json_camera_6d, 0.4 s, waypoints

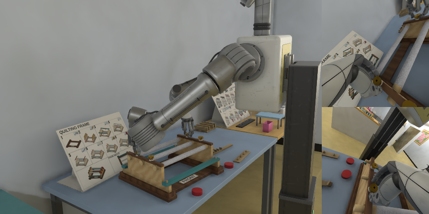R 155 152 1821, 2 98 22, 45 18 -87, 30, tips 15 27 134, 25 74 135, 6 74 135, -11 44 71. L -114 218 1559, 4 98 21, 29 19 -94, 31, tips 15 -27 134, 25 -74 135, 7 -74 136, -11 -43 71. Base. Camera 739, -3 -97 -22
{"right": {"position": [0.155, 0.152, 1.821], "rotation": [0.894, -0.114, 0.434, 0.448, 0.184, -0.875], "gripper": 0.030, "thumb": [0.015, 0.027, 0.134], "index": [0.025, 0.074, 0.135], "middle": [0.006, 0.074, 0.135], "ring": [-0.011, 0.044, 0.071]}, "left": {"position": [-0.114, 0.218, 1.559], "rotation": [0.955, -0.103, 0.278, 0.293, 0.189, -0.937], "gripper": 0.031, "thumb": [0.015, -0.027, 0.134], "index": [0.025, -0.074, 0.135], "middle": [0.007, -0.074, 0.136], "ring": [-0.011, -0.043, 0.071]}, "base": [0.000, 0.000, 0.000]}

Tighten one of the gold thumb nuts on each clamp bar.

{"right": {"position": [0.155, 0.153, 1.821], "rotation": [0.246, -0.223, 0.943, 0.969, 0.026, -0.246], "gripper": 0.030, "thumb": [0.015, 0.027, 0.134], "index": [0.025, 0.074, 0.135], "middle": [0.006, 0.074, 0.135], "ring": [-0.011, 0.044, 0.071]}, "left": {"position": [-0.113, 0.218, 1.560], "rotation": [0.405, -0.215, 0.889, 0.914, 0.061, -0.402], "gripper": 0.031, "thumb": [0.015, -0.027, 0.134], "index": [0.025, -0.074, 0.135], "middle": [0.007, -0.073, 0.136], "ring": [-0.011, -0.043, 0.071]}, "base": [0.000, 0.000, 0.000]}
